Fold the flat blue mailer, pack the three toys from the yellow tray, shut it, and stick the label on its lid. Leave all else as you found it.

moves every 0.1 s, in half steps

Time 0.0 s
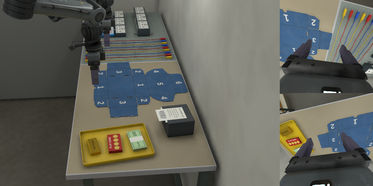C534 R452685563500600500492500600094e403587517 L456689661500600500492500600094e384664706

hold
R500496500 L500496500
R500488500e500488500 L500488500e500488500
R500478500e500476500 L500478500e500476500
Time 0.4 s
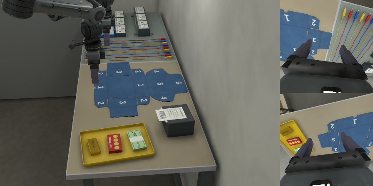C534 R452684563500600500492500600094e403586517 L456688661500600500492500600094e384663706

R500468500e500466500 L500468500e500466500
R500458500e500462500 L500458500e500462500
R500448500e498458500 L500448500e502458498
R500454500e498458500 L500452500e502458498
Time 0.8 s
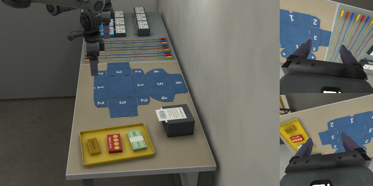C534 R452673563500600500492500600094e402577517 L456677661500600500492500600094e384655706

R500458500e500458500 L500458500e500458500
R500458500e500458500 L500460500e500458500
R500458500e500458500 L500460500e500458500
R500458500e500458500 L500458500e500458500
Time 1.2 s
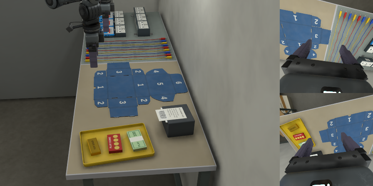C534 R452664563500600500492500600094e402568517 L456667661500600500492500600094e384645706

R500458500e500458500 L500458500e500458500
R500458500e502458500 L500458500e500458500
R500460500e502458500 L500458500e500458500
R500460500e502460500 L500460500e500458500
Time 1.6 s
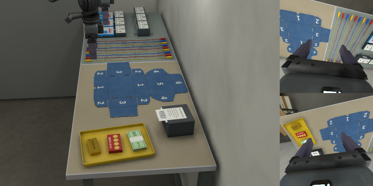C534 R452654563500600500492500600094e402559517 L456658661500600500492500600094e384636706

R500460500e502460500 L500462500e500458500
R500460500e500458500 L500460500e500458500
R500458500e500458500 L500458500e500458500
R500458500e500458500 L500458500e500458500
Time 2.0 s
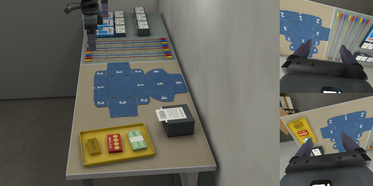C534 R452645563500600500492500600094e402549517 L456649661500600500492500600094e384627706

R500460500e502458500 L500460500e500458500
R500464500e502460500 L500464500e498460500
R500474500e504464501 L500472500e498462502
R500486500e504478501 L500484500e498476502
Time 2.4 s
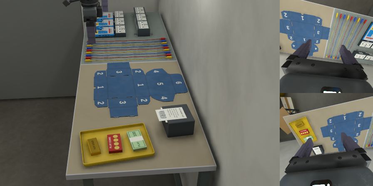C534 R452638563500600500492500600094e403540517 L456642660500600500492500600094e384618706

hold
hold
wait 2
R500498500
hold
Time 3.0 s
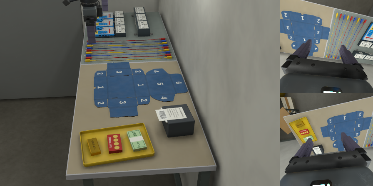C534 R452638563500600500492500600094e403540517 L456642661500600500492500600094e384617706

R504498501500496500500
R513500505498490498500
R523502509497484495500
R530502514495478493500e522510511 L500500500
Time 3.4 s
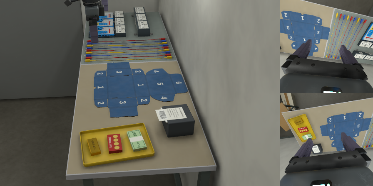C534 R454638564501600499486501599094e405540518 L456642661500600500492500600094e384617706

R539502520494470491500e528516514
R547504528492462490500e535522518
R553506538492456488500e538528522
R557506549492452488500e541536527
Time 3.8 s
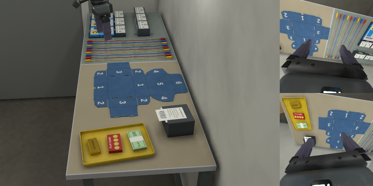C534 R465639570510599495458509590094e412545522 L456642661500600500492500600094e384617707

R561508562491450486500e544542532
R560512572491446486500e544548536
R556512581493444486500e538556541
R552514591493444484500e531568545
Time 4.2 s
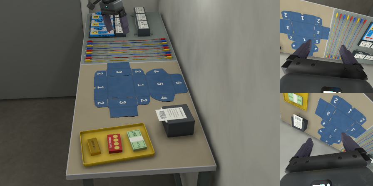C534 R478641586522597496427520565094e422555530 L456642661500600500492500600094e384617707

R547516598493446484500e524578550
R540516599495450487500e517586557
R535516597495454487500e506590560
R528520590495458487500e493594562
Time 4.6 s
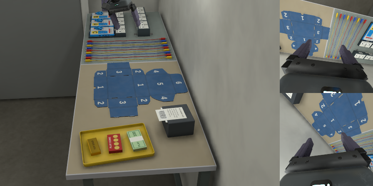C534 R487645607533594503410531532094e426574543 L456642661500600500492500600094e384617707

R522522580496466489500e480596565
R513524564495474493500e469594569
R504530548495482497500e459588569
R496542530494486501500e449584569
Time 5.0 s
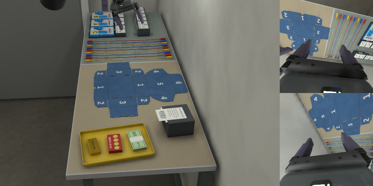C534 R490651622537593507407536511094e420595558 L456642661500600500492500600094e384616707

R483552515494490507500e441576567
R467560499493494513500e435568564
R453566488492496517500e430560561
R440572483492496519500e428550558
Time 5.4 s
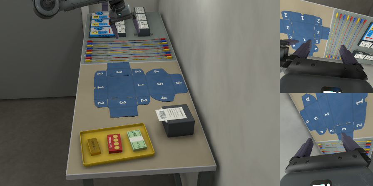C534 R483664623527596504404527504094e406610573 L456642661500600500492500600094e384617706

R428574481493496523500e429542555
R421572477495496525500e432532551
R419568479497496526500e438524544
R418562481497496524500e443520539
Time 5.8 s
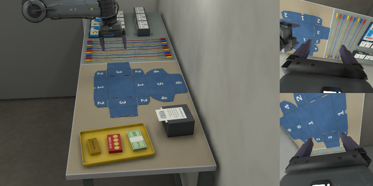C534 R466680618508600501400508500094e391617585 L456642661500600500492500600094e384616706

R424552484497496522500e450514534
R433540488498496518500e459510528
R447530491499498514500e469506520
R461522492500498510500e480504516
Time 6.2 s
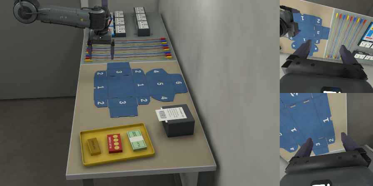C534 R451690615494600500400494498094e382620591 L456642661500600500492500600094e384617706

R478512497499498506500e490502510
Re497500503
hold
hold
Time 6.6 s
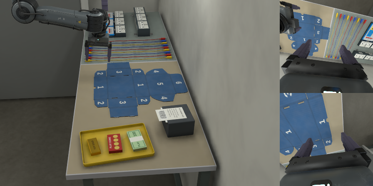C534 R448691615491600499400491497094e380620592 L456642661500600500492500600094e384617706

hold
hold
B504496501
B512490502
B520483502
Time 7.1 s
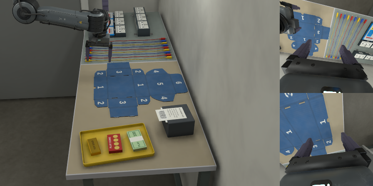C534 R450692614491600499400491496094e383620590 L458642659500600500491500600094e386617705

B526477503
B532472504
B538467505
B543463506
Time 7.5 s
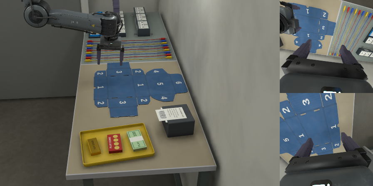C534 R466691604491600499400491495094e399620579 L473642650500600500490500600094e400617694

B547460507
B549458507
B550457507
B550457507
